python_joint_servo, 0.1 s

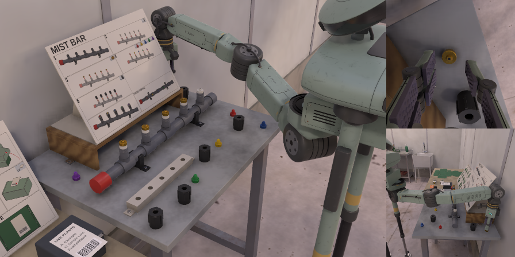R joints 38 104 -89 38 -81 102 -156, 873 -220 49, -1 1 -100, -41 -91 -1, 38. Torso joints 577. Base. Camera -69 1019 798, 47 -71 -53, -83 -55 0
arm.servo_j([0.668, 1.809, -1.562, 0.655, -1.419, 1.774, -2.715])
arm.gripper.move(0.038)
torso.move(0.577)
base.move(0.000, 0.000, 0.000)

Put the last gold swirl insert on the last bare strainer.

arm.servo_j([0.666, 1.809, -1.566, 0.659, -1.429, 1.761, -2.702])
